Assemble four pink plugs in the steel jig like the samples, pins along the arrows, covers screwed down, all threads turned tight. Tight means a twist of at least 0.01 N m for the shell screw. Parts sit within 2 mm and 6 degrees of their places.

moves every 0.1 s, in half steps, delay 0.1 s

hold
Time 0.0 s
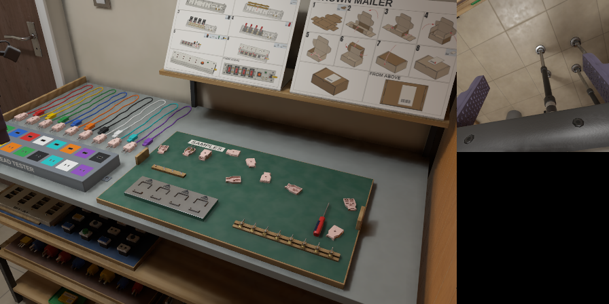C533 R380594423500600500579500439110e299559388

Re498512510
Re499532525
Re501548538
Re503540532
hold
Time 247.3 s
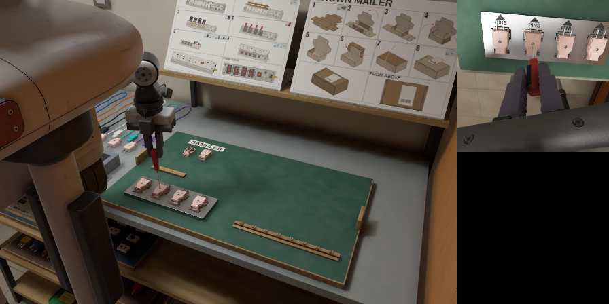C533 R451637467500600500597500477015e363591448

R501506502500560500500
R500506500502542499500
R500506500502528499500
R500506500500518500500
R501506502500510500500
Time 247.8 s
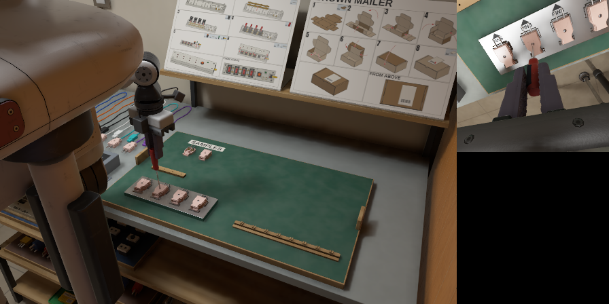C533 R451637467500600500580500440015e364594449

hold
hold
hold
hold
hold
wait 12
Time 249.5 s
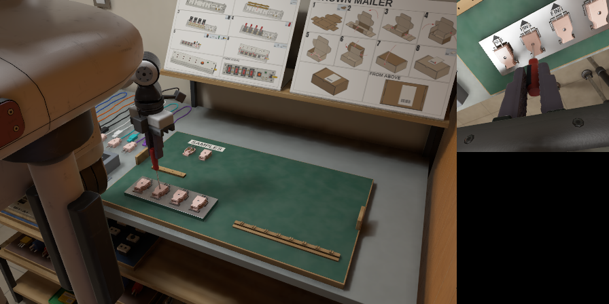C533 R452637467500600500578500438015e364594449

R500502500500490500500e497476495
R500496500500480500500e494452489
R499494498500476500500
R499494498500480500500
R498496501500488500500
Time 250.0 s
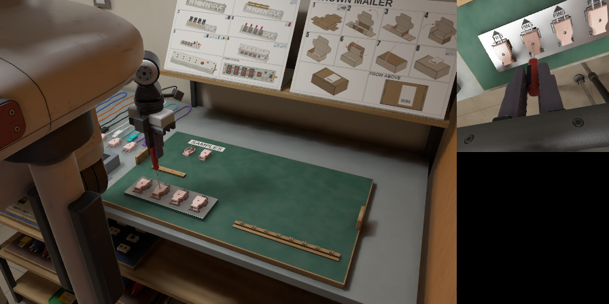C533 R452636467500600500585500448015e364588448

R499494503500492500500
R499490503500482500500
R500488500500464500500
R502492499500430500500
R504496498500400500500
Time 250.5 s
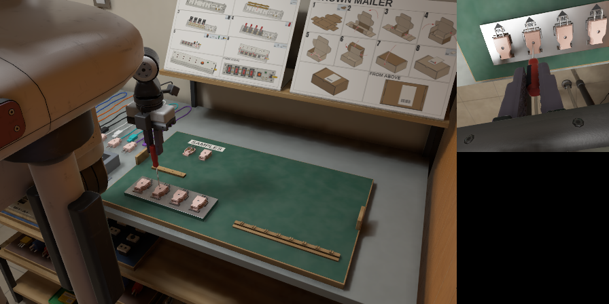C533 R451634467500600500594500466015e363585447

R506500495500384500500
R510500493500380500500
R512500492498378501500e510470502
R514500493498378501500e513472504
R516500492500378500500e514464502
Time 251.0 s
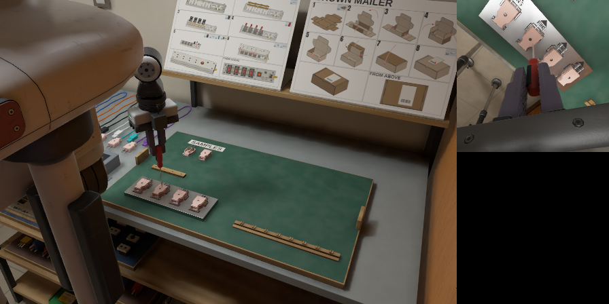C533 R454634466500600500579500562015e365576446

R515500490500378500500
R517500489500378500500
R517500489500378500500e517472502
R518500491500378500500e512504514
R516500492500378500500e511504512
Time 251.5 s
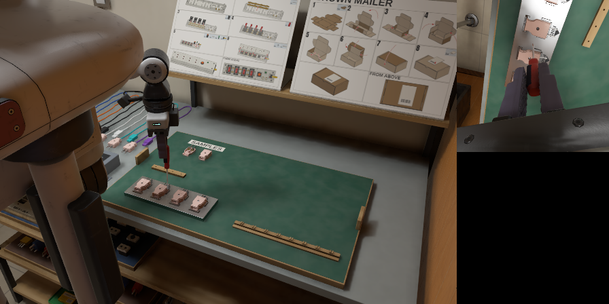C533 R458634463500600500485500599015e369566447

R516500492500378500500e513508516
R517500489500378500500e514494511
R517500489500378500500e513508516
R516500492500378500500e517496511
R516500492500378500500e517508516
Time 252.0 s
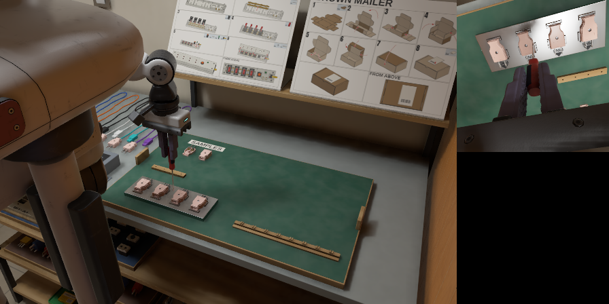C533 R462634461500600500407500536015e372567450

R516500492498378501500e517494511
R514500493500378500500e515508515
R513500495500382500500e514496509
R509502495500404500500e510488502
R505502497498434501500
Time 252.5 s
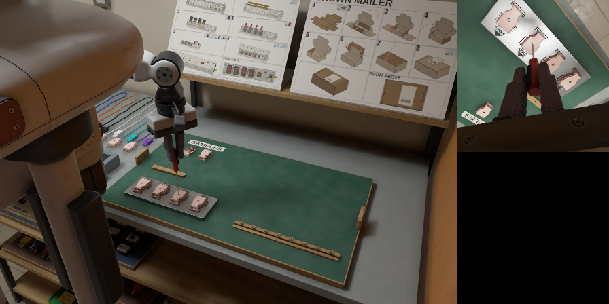C533 R466634459501600500421501438015e375568453

R504500498500466500500
R502500499500486500500
R500500500
hold
hold
R497506504
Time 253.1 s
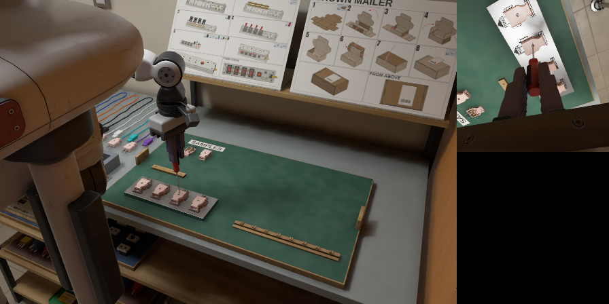C533 R466634459500600500437500422015e377565453

R492510506
R494512505
R497510504
R501506502
hold
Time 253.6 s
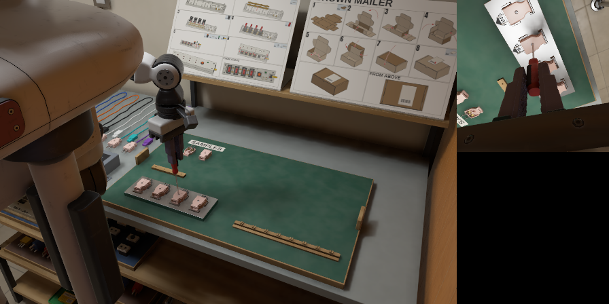C533 R465636460500600500437500422015e376566453

R505504504
R506504508
R507504510
R507504510
R501504502
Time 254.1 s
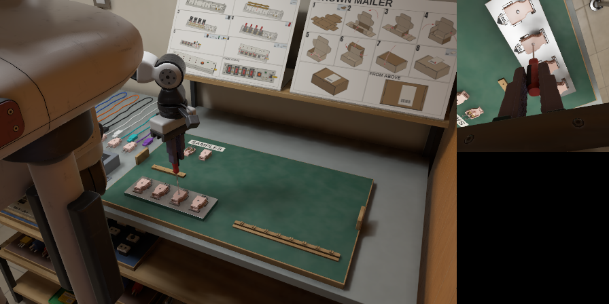C533 R466637461499600499437499422015e377566454

R495506496504504498500
R495506494503524496500
R495506496501548497500
R498506496500580500500
R499504498500604500500
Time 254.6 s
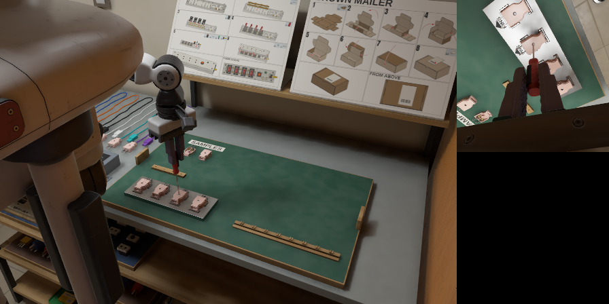C533 R466637460501600501426501433015e376567453

R499504498500618500500e498548514
R499504498500620500500
R500504500500620500500
R500504500498620501500
R500504500498620501500
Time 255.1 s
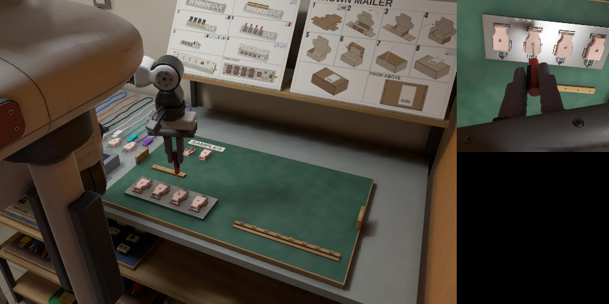C533 R465637460500600501402500522015e375577456

R498504501500620500500
R498504501500620500500
R498504501500620500500
R500504500500620500500
R500504500500622500500
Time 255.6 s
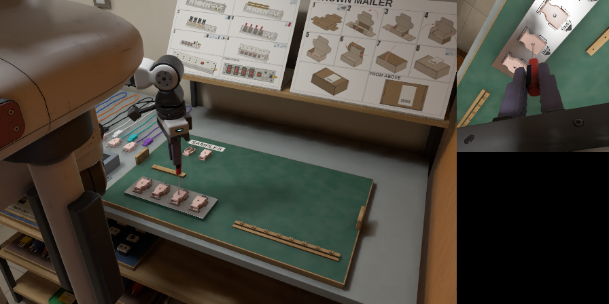C533 R465637460500600501468500595015e375585458

R500504500500622500500
R500504500500620500500
R501504502500620500500e500500500
R501504502498620501500
R501504502500620500500
